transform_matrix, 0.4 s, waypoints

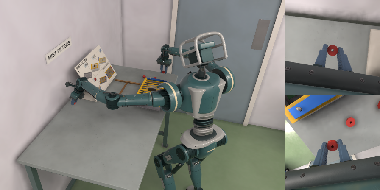R 612 -131 77, 1 -1 -100, 84 54 0, 26. L 539 660 72, 33 28 -90, 62 -79 -2, 25. Base. Camera -978 972 1171, 71 -41 -57, -48 -88 2
right matrix: -0.544 0.839 0.007 0.612 0.839 0.544 -0.006 -0.131 -0.009 0.003 -1.000 0.077; gripper: 0.026
left matrix: 0.714 0.616 0.333 0.539 0.549 -0.788 0.279 0.660 0.434 -0.016 -0.901 0.072; gripper: 0.025
base: 0.000 0.000 0.000

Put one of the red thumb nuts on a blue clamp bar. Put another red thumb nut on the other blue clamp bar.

right matrix: -0.544 0.839 -0.001 0.611 0.839 0.543 -0.006 -0.131 -0.004 -0.004 -1.000 0.117; gripper: 0.016
left matrix: 0.715 0.616 0.331 0.530 0.553 -0.788 0.272 0.653 0.428 -0.011 -0.904 0.107; gripper: 0.016
